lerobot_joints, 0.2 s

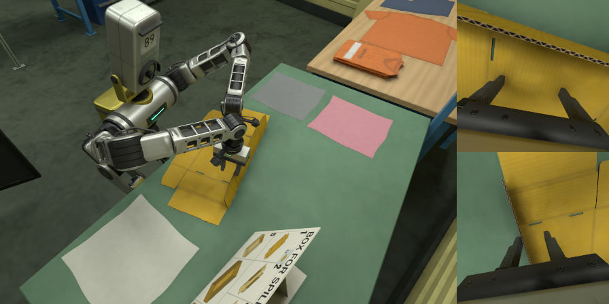R joints 128 16 -118 86 -51 80 -37, 446 -56 896, -2 0 -100, -100 -8 2, 44. L joints 124 32 -115 113 -65 74 -101, 377 102 835, 1 0 -100, 13 -99 0, 110. Torso joints 218. Base. Camera 674 -552 1622, -28 59 -76, 89 45 2
{"right_j1.pos": 128.0, "right_j2.pos": 16.0, "right_j3.pos": -118.0, "right_j4.pos": 86.1, "right_j5.pos": -50.8, "right_j6.pos": 80.4, "right_j7.pos": -37.4, "right_grip.pos": 40, "left_j1.pos": 124.1, "left_j2.pos": 31.5, "left_j3.pos": -115.2, "left_j4.pos": 113.3, "left_j5.pos": -65.3, "left_j6.pos": 74.3, "left_j7.pos": -100.9, "left_grip.pos": 100, "t1.pos": 217.7, "forward.pos": 0.0, "left.pos": 0.0, "turn_left.pos": 0.0}

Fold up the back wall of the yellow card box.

{"right_j1.pos": 129.2, "right_j2.pos": 17.4, "right_j3.pos": -118.5, "right_j4.pos": 91.5, "right_j5.pos": -50.7, "right_j6.pos": 78.4, "right_j7.pos": -34.7, "right_grip.pos": 40, "left_j1.pos": 123.0, "left_j2.pos": 31.9, "left_j3.pos": -116.2, "left_j4.pos": 113.7, "left_j5.pos": -66.7, "left_j6.pos": 72.7, "left_j7.pos": -100.7, "left_grip.pos": 100, "t1.pos": 216.5, "forward.pos": -0.2, "left.pos": 0.0, "turn_left.pos": 0.0}
